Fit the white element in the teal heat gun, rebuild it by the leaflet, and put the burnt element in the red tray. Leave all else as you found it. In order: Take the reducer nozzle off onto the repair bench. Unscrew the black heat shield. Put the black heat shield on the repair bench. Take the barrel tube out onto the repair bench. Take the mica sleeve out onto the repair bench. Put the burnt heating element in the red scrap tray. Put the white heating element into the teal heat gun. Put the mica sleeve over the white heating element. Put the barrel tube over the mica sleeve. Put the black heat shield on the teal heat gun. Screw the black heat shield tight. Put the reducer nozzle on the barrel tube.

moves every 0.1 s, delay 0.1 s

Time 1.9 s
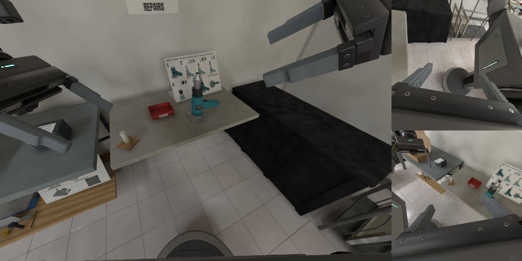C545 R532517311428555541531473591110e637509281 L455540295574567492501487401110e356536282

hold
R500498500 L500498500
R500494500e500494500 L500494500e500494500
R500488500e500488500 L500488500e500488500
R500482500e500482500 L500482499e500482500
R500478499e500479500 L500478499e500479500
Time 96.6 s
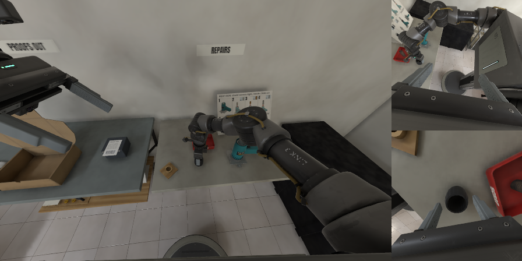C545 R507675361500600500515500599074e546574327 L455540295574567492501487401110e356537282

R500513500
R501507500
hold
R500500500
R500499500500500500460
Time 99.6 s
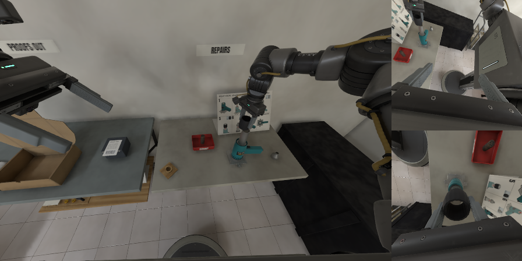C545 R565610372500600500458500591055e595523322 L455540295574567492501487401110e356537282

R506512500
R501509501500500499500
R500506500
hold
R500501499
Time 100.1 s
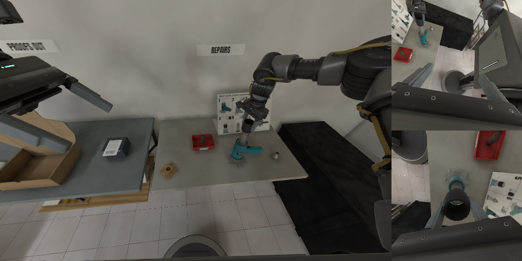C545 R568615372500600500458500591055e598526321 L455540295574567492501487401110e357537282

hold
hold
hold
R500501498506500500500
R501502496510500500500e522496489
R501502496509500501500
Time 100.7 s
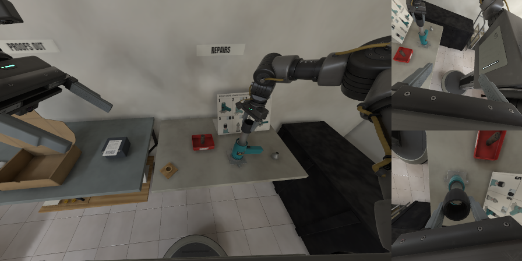C545 R568615372501600503458498591055e600526320 L455540295574567492501487401110e357537282

R501502498
R500502502
R499501506
R499501505497500499500
R500502503494500499500
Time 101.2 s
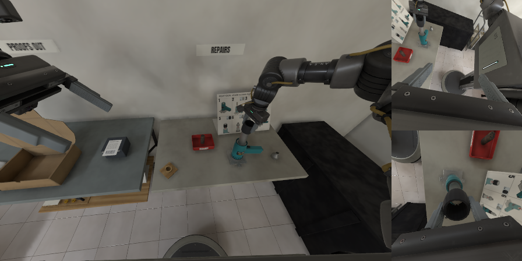C545 R569616372500599510458490590055e604525319 L455540295574567492501487401110e356536282

R500503500492500500500
R500503500493500500500
R500502500
hold
hold
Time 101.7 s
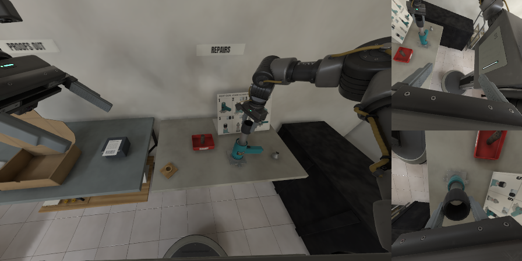C545 R568617373501600500458500591055e598527322 L455540295574567492501487401110e357536282

hold
hold
R500506500
R500513500
R500524499
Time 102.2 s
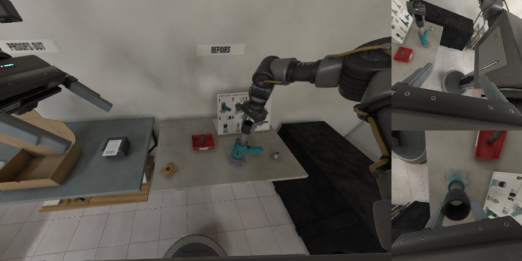C545 R568618373500600500458500591055e598527322 L455540295574567492501487401110e356536282

R499531500
R500536499
R499536500
R499528500
R499519500
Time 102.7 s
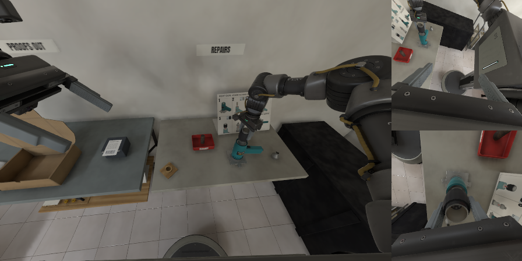C545 R568635372501600500458500591055e597539325 L455540295574567492501487401110e356536282

R500512499
R500509499500504501500
R500505500500524501500
R500502500500547500500
R499502500500560500500
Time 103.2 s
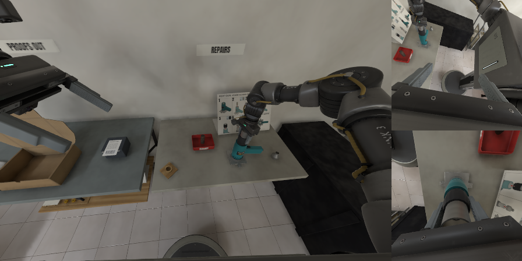C545 R568640372500600500478500598055e598544325 L455540295574567492501487401110e356536282

R499502500500564500500
R499502500500565500500
R499502500500565500500e502510500
R500502501500564500500e502503500
R500502501500564500500e501501501
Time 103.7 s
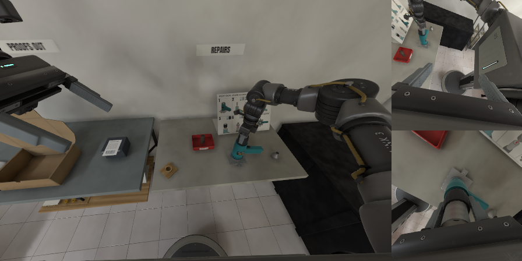C545 R568640372500600500570500571055e599549325 L455540295574567492501487401110e356537283

R500502501500563500500e500504500
R500502501500564500500e502499500
R501502501501564500500
R501502500501564500500e502501499
R501502500501565500500e502497500
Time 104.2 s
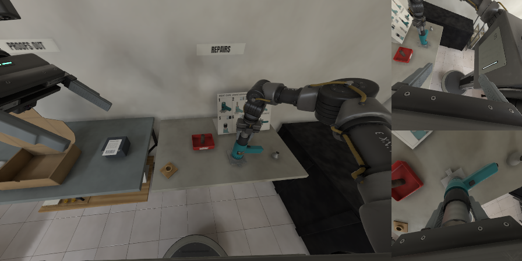C545 R568640372500600500591500458055e600549325 L455539295574567492501487401110e357536283

R501502500501564500500
R501502500501564500500e501501499
R501502500501563500500e502502499
R501502500501563500500e501500499
R501502499501563500500e503499499
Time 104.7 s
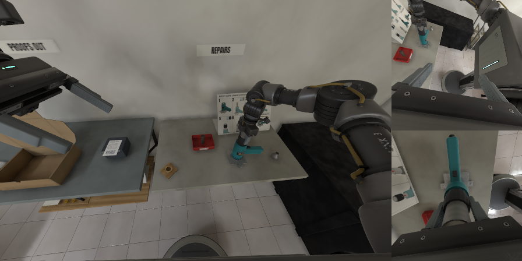C545 R568640372500600499513499401055e599549325 L455540295574567492501487401110e357537282

R501502499501564500500
R501502499501563500500e502501499
R500502499501564500500e500497499
R500502499501564500500e500499500
R500502499500563500500e501503499
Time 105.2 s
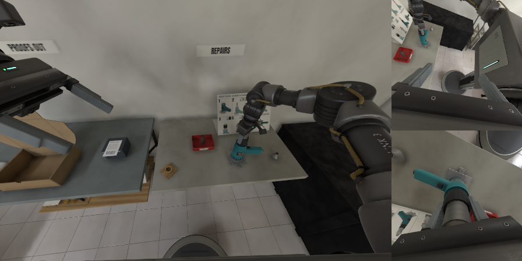C545 R568640373500600500411500454055e599549325 L455540295574567492501487401110e356536282

R500502498500560500500e501502500
R500501498500539500500
R500501498500516500500
hold
hold
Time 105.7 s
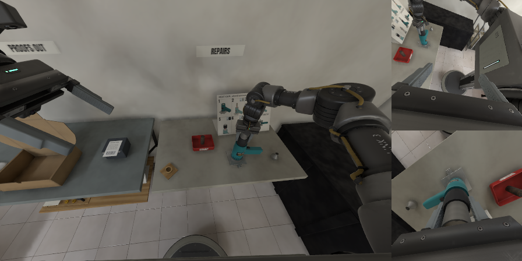C545 R568642373500600500402500521055e600551325 L455542295574567492501487401110e356538282

hold
R500500500500500500500
hold
hold
hold
R500500500500500500510
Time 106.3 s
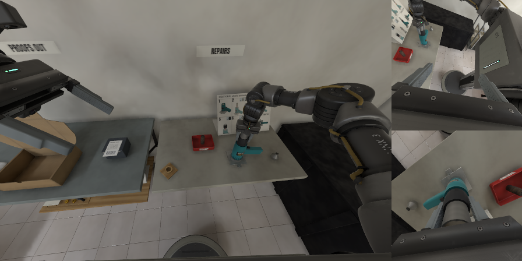C545 R568642373500600500402500521055e600551325 L455542295574567492501487401110e356537282

R500500500500500500509
hold
hold
R500500499500490500500
R500500499500467500500
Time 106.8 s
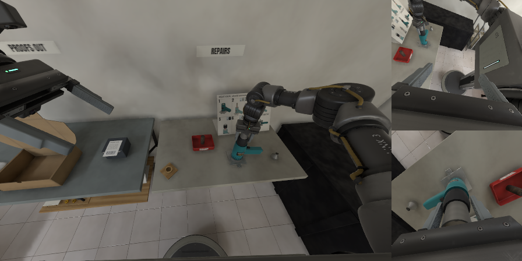C545 R568642372500600500401500517064e600551325 L455542295574567492501487401110e356537282

R500500499500447500500
R500500499500439499500e496486501
R500500499500437499500
R500499500500437500500
R500499500500437500500
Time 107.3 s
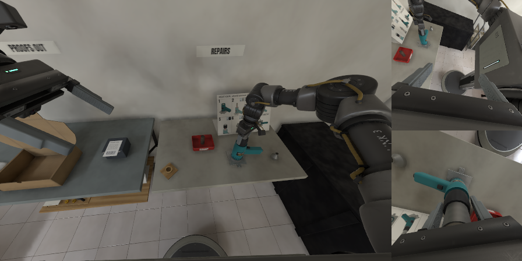C545 R568643372500600500435500424064e598546325 L455542295574567492501487401110e356538282

R500499500500437500500e498493500
R500500500500436500500e499497500
R500500500500437500500e500500500
R500500500500437499500
R500500500500437499500e500500500
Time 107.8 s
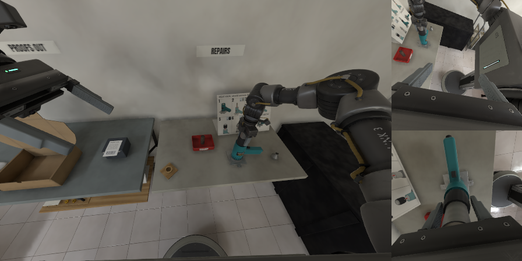C545 R568642372500600500539500408064e597543325 L455542295574567492501487401110e356537282

R500500500500437500500e501502500
R500500500500437500500e501502500
R500500500500436500500e500499500
R500500499500436500500e500500500
R500500500500437500500e500501500
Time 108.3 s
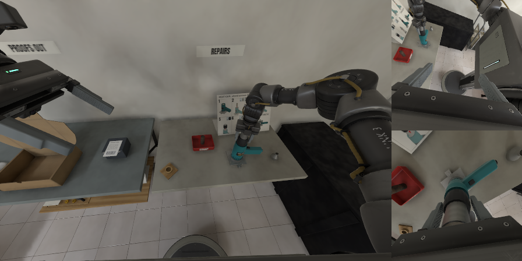C545 R568643372500600500600500494064e597544326 L455542295574567492501487401110e356538282

R500500500500437500500e500500500
R500500500500437500500e501502500
R500499500500437500500
R501500500500437500500e500499500
R500499500500436500500e500500500
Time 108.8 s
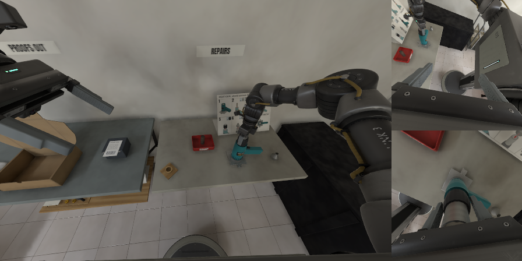C545 R568642372500600500549500587064e596543326 L455542295574567492501487401110e356538282

R500500499500446500460
R500500500500469500460
R500500500500489500460
R500500500500498500460
R500500500500500500490
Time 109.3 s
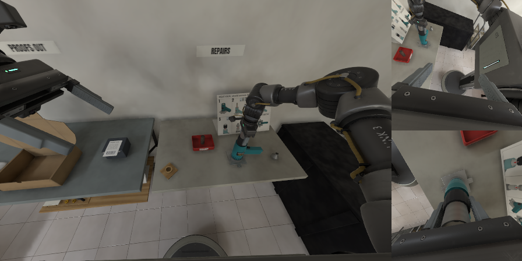C545 R568642372500600500501500600056e596542326 L455542295574567492501487401110e356537282

R500500500500501500490
R500500500500510500490
R500500500500532500500
R500500500500552500500
R500500500500561500500
R500500500500563500500
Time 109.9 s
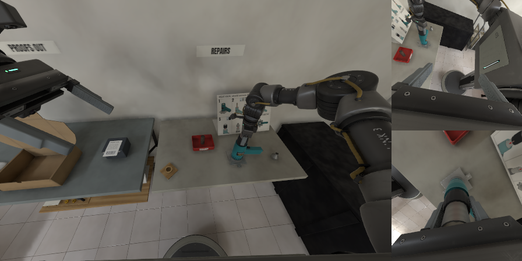C545 R568642372500600500549500587056e598546325 L455542295574567492501487401110e356537282

R500500500500564500500
R500500499500564500500e504511499
R500500499500563500500e503504500
R500500499500563500500e500498500
R500500500500564500500e501499501
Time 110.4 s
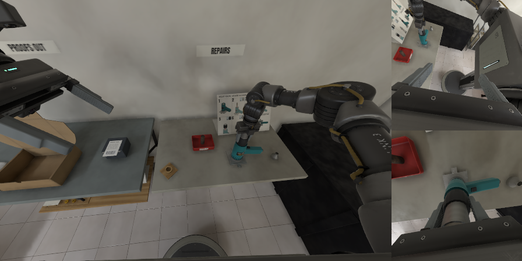C545 R568642372500600500600500494056e599550325 L455541295574567492501487401110e356537282

R500500500500564500500e502501501
R500500500500563500500e502500501
R500500500500563500500
R500500500500563500500e502500501
R500500500501563500500e502498500
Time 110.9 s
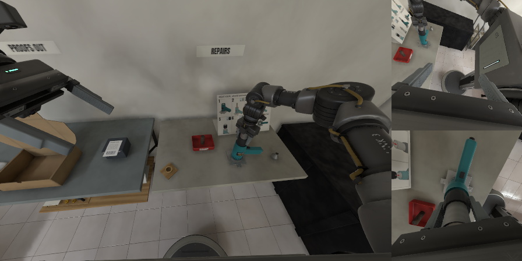C545 R568643372500600500538500408056e599551325 L455542295574567492501487401110e356538282

R500500500500563500500e501498501
R500500500500563500500e499498500
R500500500501563500500
R500500500501563500500e501499499
R500500500500564500500e499498500
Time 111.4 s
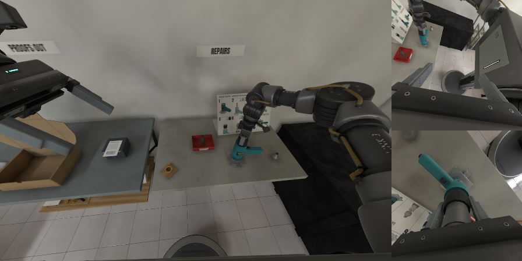C545 R568643372500600500434500425056e599551325 L455542295574567492501487401110e356537282

R500500500500563500500e499499500
R500500500501564500500
R500500500500554500500
R500500500500531500500
hold
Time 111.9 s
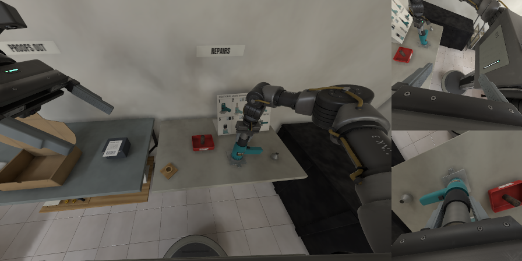C545 R568643372500600500401500517056e600553325 L455542295574567492501487401110e356538282

hold
hold
R500500500500500500510
R500500500500500500508
hold
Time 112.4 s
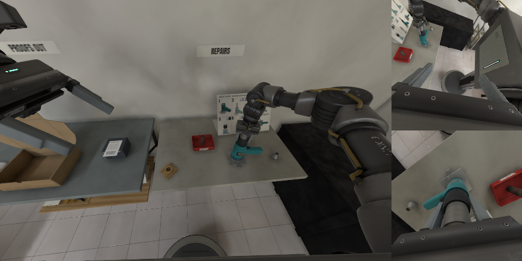C545 R568643372500600500402500520064e600554325 L455542295574567492501487401110e356538282

hold
R500499500500498500500
R500499500500480500500e497487501
R500500500500457500500
R500500499500442499500
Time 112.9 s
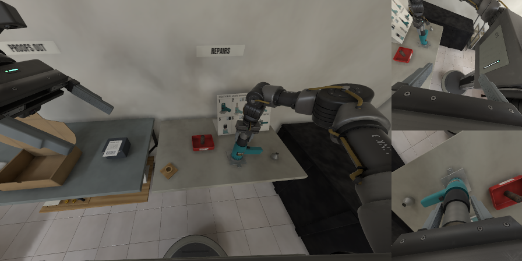C545 R568643372500600500400500492064e599550325 L455541295574567492501487401110e356537282

R500500499500437500500
R500499500500437500500
R500500500500437500500e494486501
R500499500500436500500
R500500499500437500500e499495500
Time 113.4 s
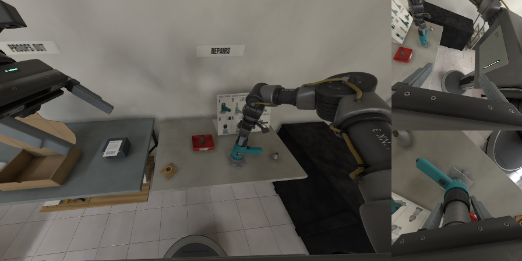C545 R568643372500600500463500407064e596544326 L455542295574567492501487401110e356537282

R500500500500437500500e501502500
R501501500500437500500e501503500
R501500500500437500500e500501500
R500499500500437500500
R500499500500437500500e499497500
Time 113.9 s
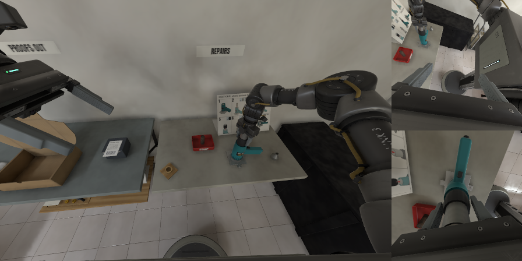C545 R568643372500600499558500419064e597544326 L455542295574567492501487401110e356538282

R499499500501437500500e500500500
R500500499500437500500e501503500
R501500500500436500500e500500500
R501501500500437500500e500500500
R500500500500437500500e501503500
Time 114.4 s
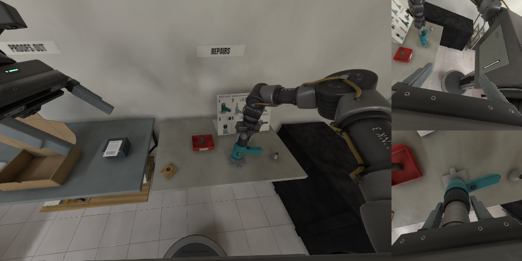C545 R568643372500600500599500517064e597544326 L455542295574567492501487401110e356538282

R500500499500437500500
R500500500500436500500e500500500
R500500500500437500500e501503500
R500500500500439500460
R500499500500457500460e500499500
